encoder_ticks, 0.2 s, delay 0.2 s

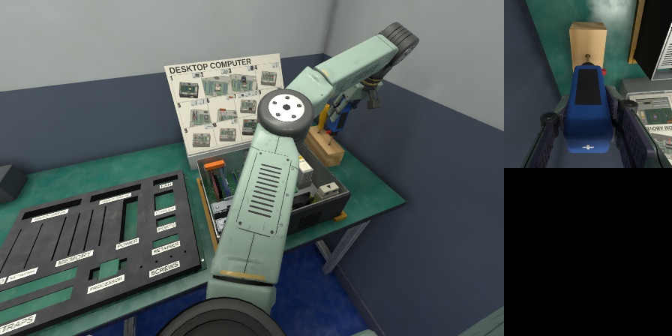R joints 29 110 93 48 95 93 111, 709 -540 172, 40 -3 -92, 10 99 1, 41. Torso joints 613. Base. Camera 233 -30 513, 67 -26 -69, -36 -93 0
2376,3300,3108,2596,3134,3112,3306,41,613,0,0,2048

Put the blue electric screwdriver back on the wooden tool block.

2359,3283,3113,2634,3139,3095,3282,25,613,0,0,2048
